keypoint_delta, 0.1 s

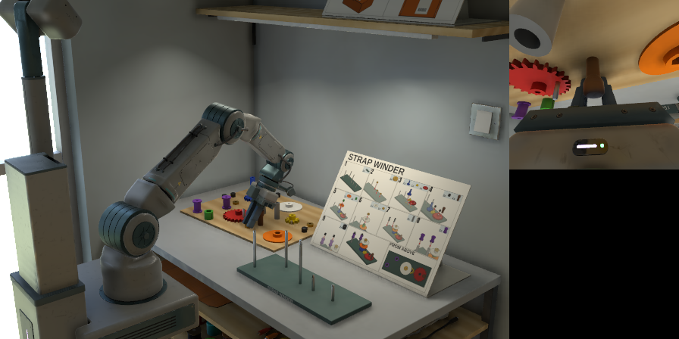R -26 769 1871, -45 87 -22, 44 0 -90, 21. Base. Camera 793, 0 30 95, 100 1 0

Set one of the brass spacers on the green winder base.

R501490497502500497498500505 B500500500
